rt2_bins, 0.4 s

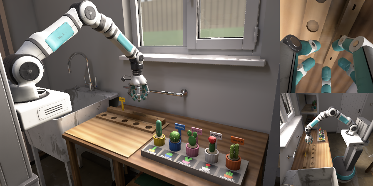R 687 -51 956, 1 2 -100, 81 -59 0, 44, tips 0 -30 146, 28 -9 147, 18 24 147, -18 24 146, -28 -9 146. Base. Camera -298 -796 1383, 76 57 -31, 58 -81 -7

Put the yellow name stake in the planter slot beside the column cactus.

0 150 201 130 125 129 127 184 128 128 128 128 128 128 128 128 128 128 128 128 128 128 128 128 128 128
